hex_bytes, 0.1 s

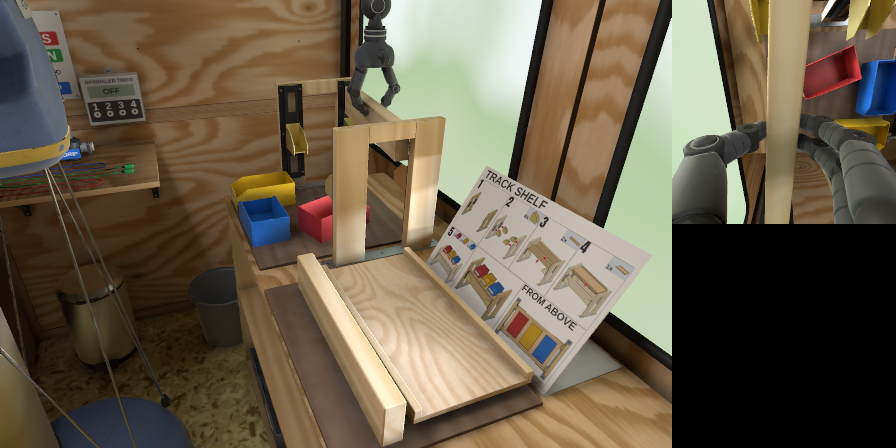R 105 333 1305, 1 100 0, -97 1 -26, 31, tips 0 -29 176, 15 24 177, -15 24 178. Base. Camera 661, 0 48 88, 100 0 0

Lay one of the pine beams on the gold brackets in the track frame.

7F77C77F387D7F67B6E42800800800800800800800800800800800800
